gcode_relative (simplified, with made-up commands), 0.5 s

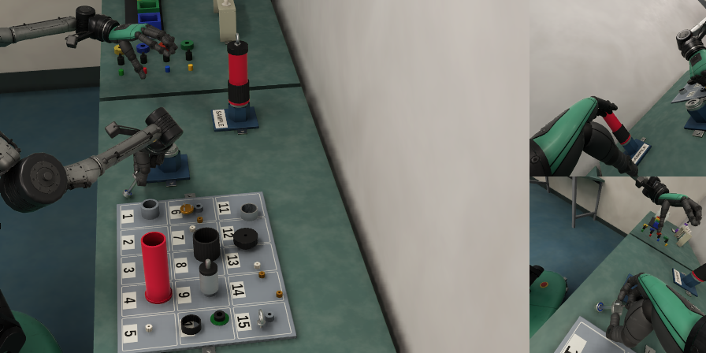R 443 -118 40, -22 4 -98, 29 96 -2, 14, tips 17 26 107, 18 66 108, 7 44 68, -10 41 61, -22 40 55. L 620 165 154, 39 -60 -70, -39 59 -71, 96, tips 15 12 123, 21 -106 124, 4 -106 125, -12 -107 122, -28 -104 102. Base. Camera -124 -1665 1184, 41 71 -58, 86 -50 0

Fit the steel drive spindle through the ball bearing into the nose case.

T1 G91 G1 X3.0 Y0.9 Z12.2 A-2.5 B-10.6 C-2.3 S10.7
